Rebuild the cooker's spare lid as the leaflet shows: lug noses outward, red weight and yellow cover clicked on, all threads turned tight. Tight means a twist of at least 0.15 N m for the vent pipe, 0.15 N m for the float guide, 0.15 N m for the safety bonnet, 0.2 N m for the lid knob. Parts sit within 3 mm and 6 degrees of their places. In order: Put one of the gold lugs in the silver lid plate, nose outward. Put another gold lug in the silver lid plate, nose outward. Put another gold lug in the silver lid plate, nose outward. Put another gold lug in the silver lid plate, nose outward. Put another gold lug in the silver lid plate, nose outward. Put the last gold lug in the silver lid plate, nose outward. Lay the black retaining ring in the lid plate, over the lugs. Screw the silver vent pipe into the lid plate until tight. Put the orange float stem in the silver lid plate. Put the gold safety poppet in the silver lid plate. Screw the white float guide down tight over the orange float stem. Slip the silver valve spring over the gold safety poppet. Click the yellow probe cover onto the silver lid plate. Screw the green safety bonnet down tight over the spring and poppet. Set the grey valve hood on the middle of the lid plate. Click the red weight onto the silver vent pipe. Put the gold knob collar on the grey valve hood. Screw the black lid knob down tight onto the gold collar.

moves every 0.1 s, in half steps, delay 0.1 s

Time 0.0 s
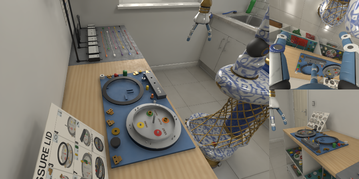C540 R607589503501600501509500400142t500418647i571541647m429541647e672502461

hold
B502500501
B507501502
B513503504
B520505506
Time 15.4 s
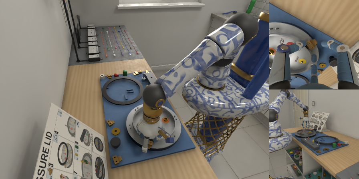C540 R516637339500600500402500479050t500467646i528516646m471516646e581535371

R448482541500490500500
R429488554500488500500
R415494564500486500500
R410502571500486500500e438528525
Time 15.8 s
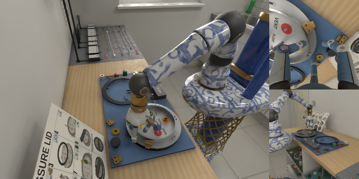C540 R506634347500600500404500473050t500467646i529517647m471516646e574535375

R407510574500484500500
R407518572500484502500
R410524569500486502500
R424528559500488502500
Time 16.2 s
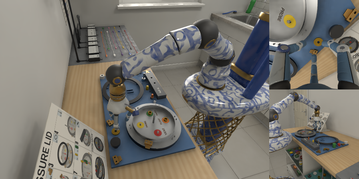C540 R486636363501600500407501462050t500467646i529517647m471516646e560542382

R440532548500490502500
R459530533500494502500
R474526520500496502500
R488514508
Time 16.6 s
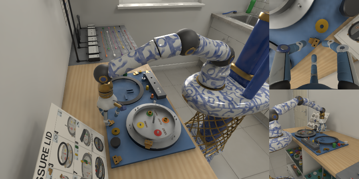C540 R473643373501600500410501456050t500467646i529517647m471516646e549553388

hold
R500500500
hold
R502500500500498500500
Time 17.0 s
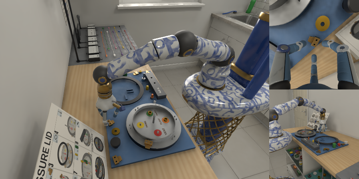C540 R472645374500600500411500455050t500467646i529517647m471516646e547554389

R508496499500494500500
R516494499500488500500
R520498500500486500500
R518502499500486500500
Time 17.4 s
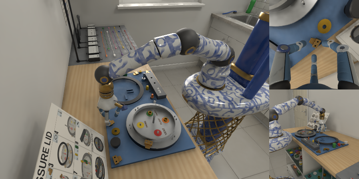C540 R474644374500600500414500449050t500467646i529517647m471516646e548552388

R511504498
hold
hold
hold
hold
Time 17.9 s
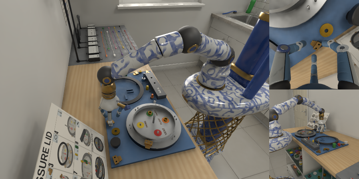C540 R476645374500600500416500445050t500467646i529517647m471516646e550550388

R500508500
R500518500500498500500
R500526500
R502530500
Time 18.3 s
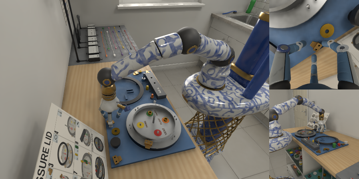C540 R476647374500600500417500445050t500467646i529517647m471516646e549551388

R500520500
R500506502
R500500502
R500500500
